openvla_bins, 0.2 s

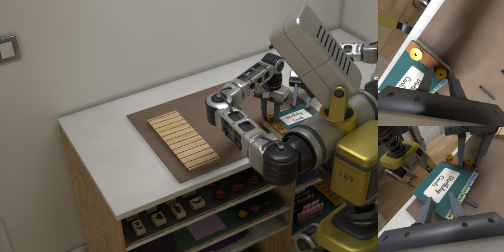R 406 -77 1969, -20 95 -24, -95 -14 27, 37. L 286 -38 1917, 5 81 59, -83 -29 47, 34. Base. Camera 1172, -5 -81 -59

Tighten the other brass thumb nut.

128 128 128 128 128 128 85 128 128 128 124 58 77 78 128 128 128
